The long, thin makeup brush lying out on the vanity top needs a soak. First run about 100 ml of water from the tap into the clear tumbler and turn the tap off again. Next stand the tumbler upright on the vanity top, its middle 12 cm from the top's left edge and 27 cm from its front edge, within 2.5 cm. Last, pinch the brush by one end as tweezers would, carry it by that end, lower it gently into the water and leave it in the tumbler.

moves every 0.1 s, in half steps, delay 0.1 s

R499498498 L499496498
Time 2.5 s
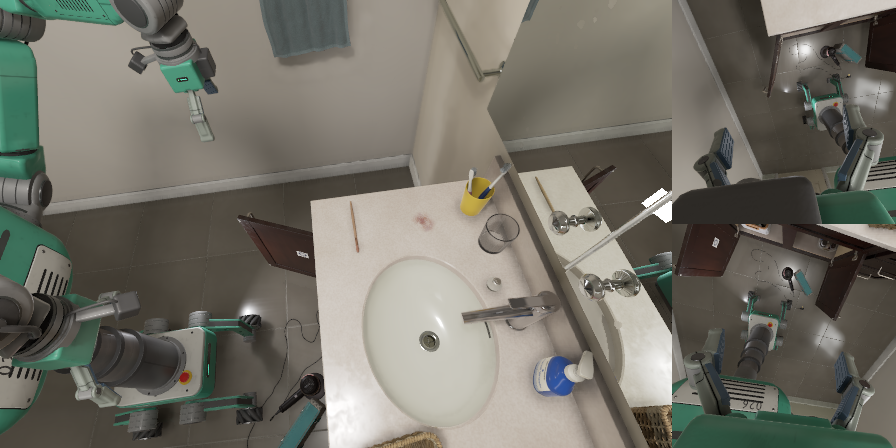C561 R407615272500600500512500401116e369553196 L424606379500600500512500401116e343560404

B502503498
B508509492
L498498500 B516518484
B524527476
B530536469
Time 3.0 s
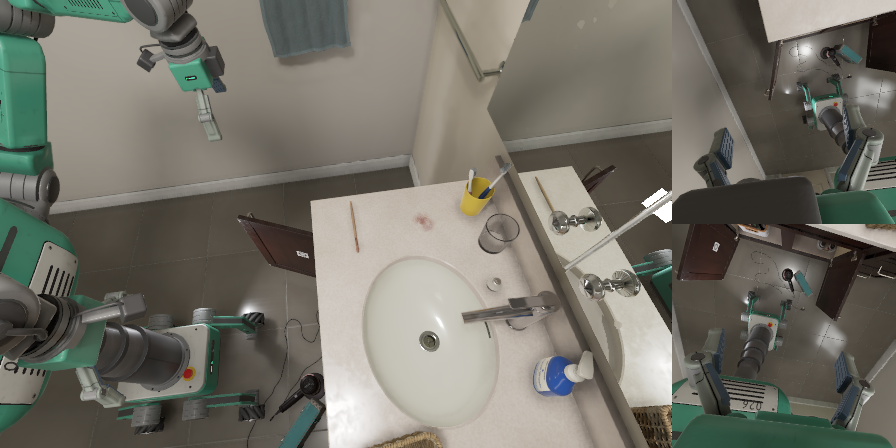C561 R412615273500600501508501400116e370553201 L433606379500600501508501400116e353560409

B536542463
B541546459
B544548456
B545548454
B544547455
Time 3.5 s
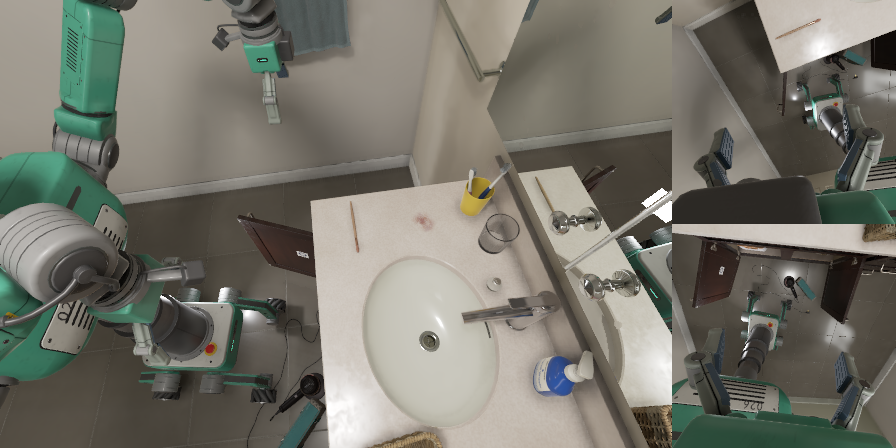C561 R429615286500600500492500400116e376553219 L466607388500600500493500400116e391560427

B543546457
B539543461
B533537466
B527530473
B519522480
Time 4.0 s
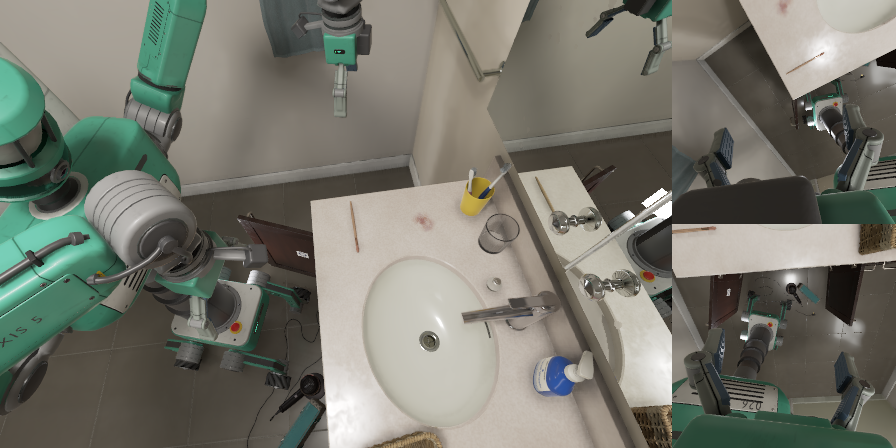C561 R444615292499600500480499402116e382554231 L494607389499600500480500402116e422560436

B512514488
hold
hold
hold
hold
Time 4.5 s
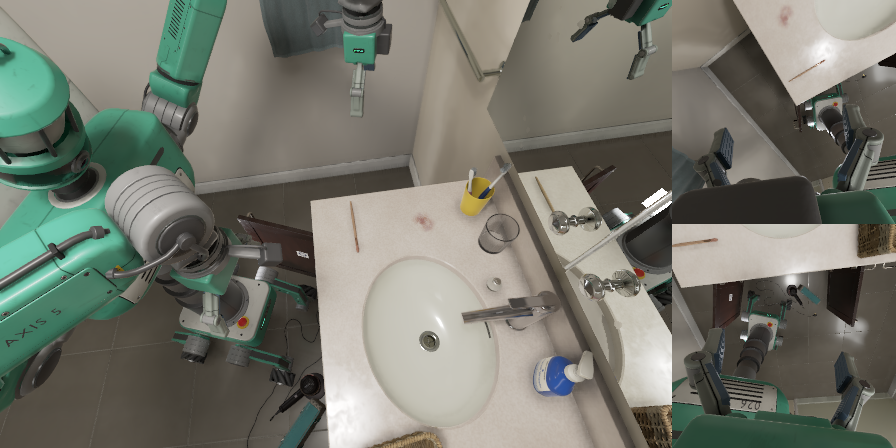C561 R447615292500600500477500403116e384554234 L500606387500600500477500403116e432560438

hold
hold
hold
hold
hold
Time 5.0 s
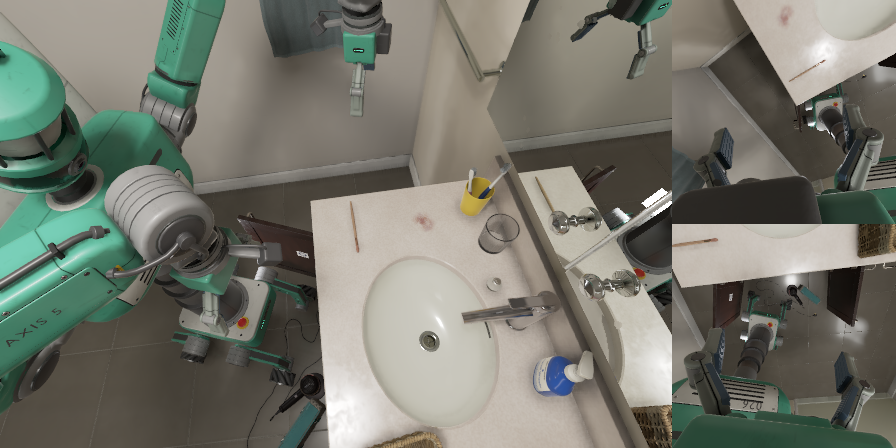C561 R447615293500600500477500403116e385553235 L500606388500600500477500403116e432560439

hold
R519506496505504495460 L509512490495500495479
R544518496511510490460 L521528480490498489500
R571530496516516485460 L535546471485498484500
R588538494521520482460e538528486 L544558463482498479500
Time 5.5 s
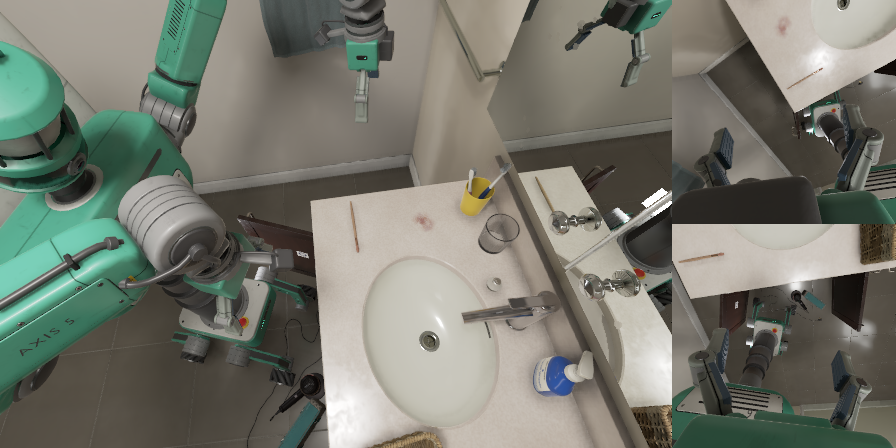C561 R454617293504600505472506404102e386554235 L503611385505600495478496403116e433561440

R598540494523522479460e543534483 L549564458479498475500
R600540493523524479460e542536485 L551566457477496474500
R598538492526524477460e542536487 L551566457478496472500
R598540494526522477460e542536489 L553568457480496473500
R594538493526522477500e542538489 L551566457484494474500
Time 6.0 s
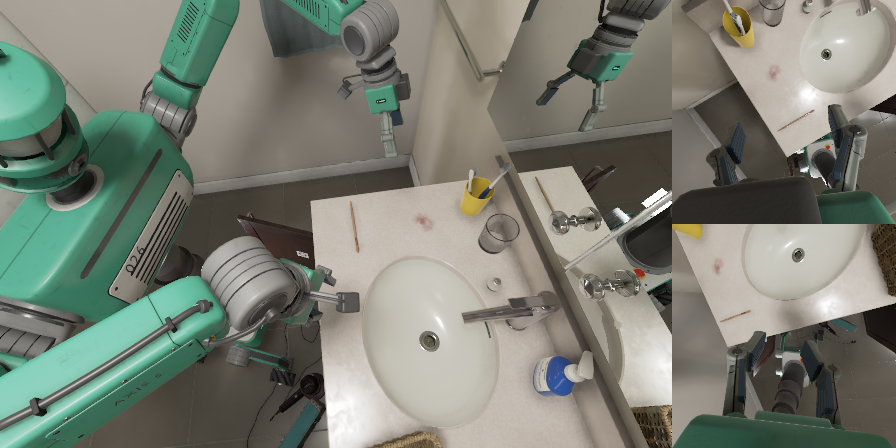C561 R483630291527593524456534417029e399564231 L519631373529593476478482404095e440568442

R592536493526522477500e539540491 L551568457486492472500
R588534494526520475500e537542490 L551568457490492471500
R583532495526518475500e537544490 L551566458494490472500
R579530494526518475500e537546490 L553566459499486471500
R576526493526518475500 L551566458501484471500
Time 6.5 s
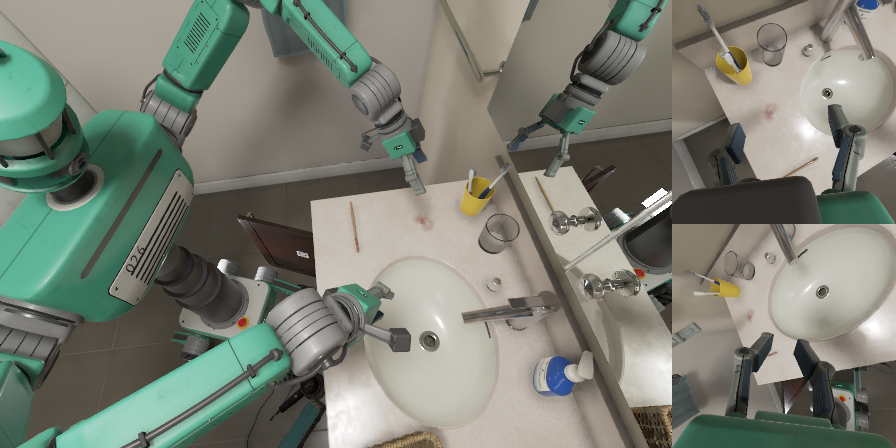C561 R505639290547580536452558434029e406572229 L532648364550582473481479404095e446569433

R561522494523514479500 L541554464504486474500e508490350
R548516495521510482500 L533540473505488479500e501500356
R539514499518510484500 L528534478506488483500e496512357
R541514499519510482500 L528534478508486483500e501528373
R544514498519508482500 L528536478508486483500
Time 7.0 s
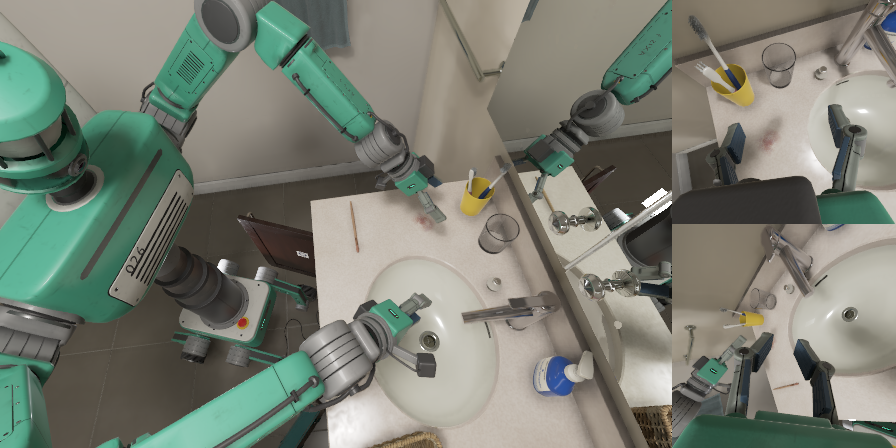C561 R521645289565561545458578454029e414583228 L544663355568571484491487401095e447569390

R544516498518510484500 L530538478508486481500
R551518500521512482500 L536542478509484479500
R559520501523512479500 L539548474509482478500
R566524497526514475500 L539552472509482478500
R569524496528514476500 L537550472511482478500
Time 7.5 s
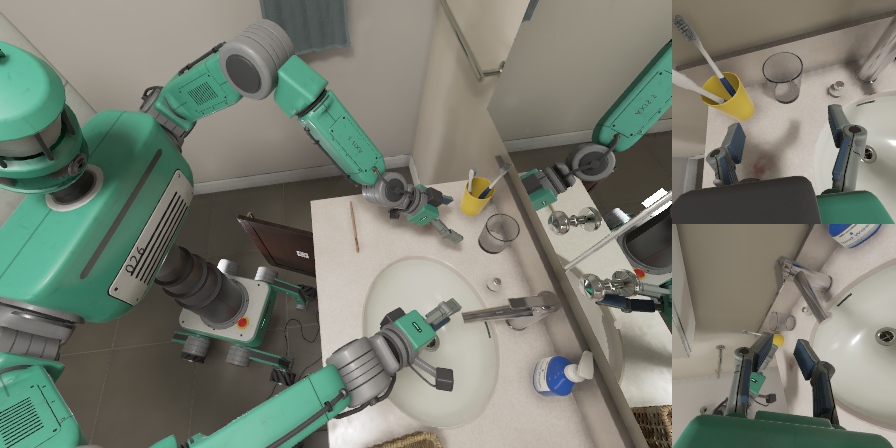C561 R535651288577542547468591473029e421593228 L553674349580560499502495400095e454581383

R564522499528514476500 L528538478508486481500
R559520495526514477500 L518524484505490487500
R546516498521510480500 L510510494504494491500
R531510499514508485500
R515504499508506492500
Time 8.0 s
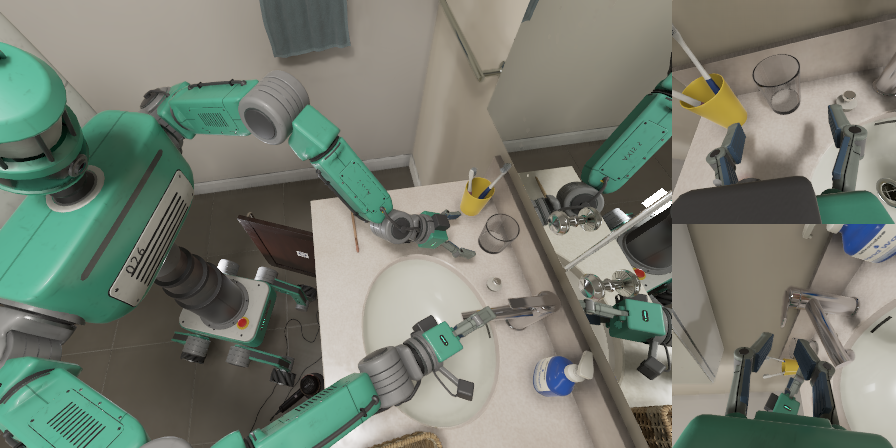C561 R551657287588516545484599496029e429619229 L559683344586550510512500401095e457598372

hold
hold
R497496503
R497496503
hold
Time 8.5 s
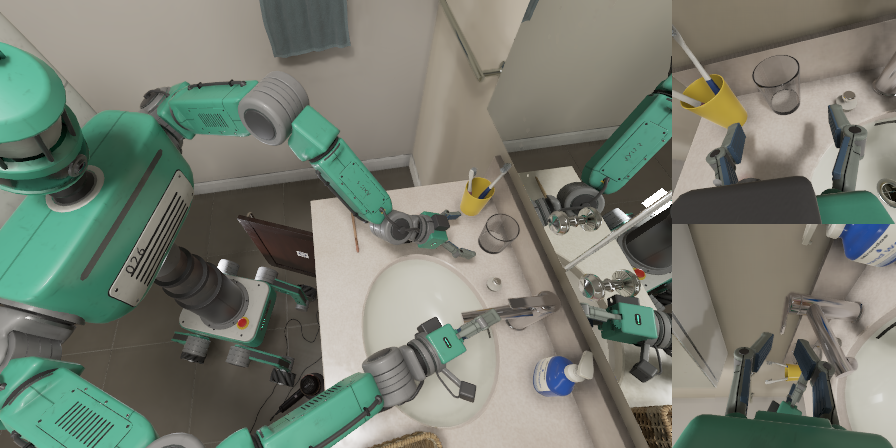C561 R552658287589513543486599499029e430623230 L559682344586550510512500401095e457598371

hold
R495494505
R492492506 L497496505
R492492508 L495494505
R492492506 L495494505
hold
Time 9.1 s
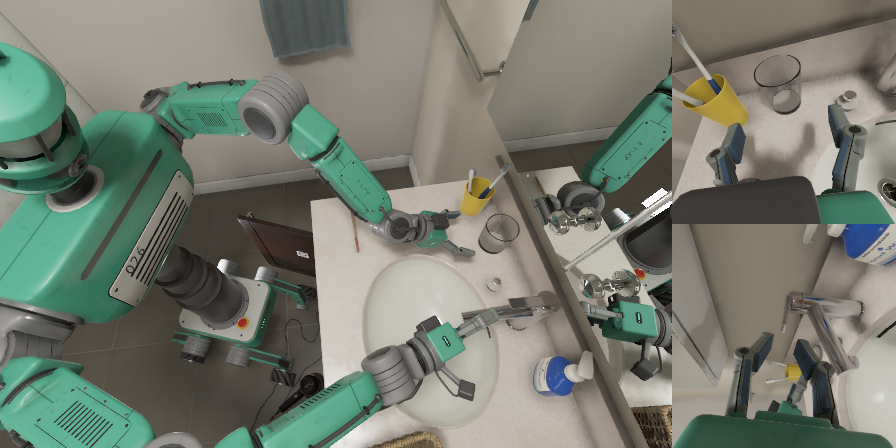C561 R552657287589513543486599499029e430622230 L558682344586550510512500401095e457597372

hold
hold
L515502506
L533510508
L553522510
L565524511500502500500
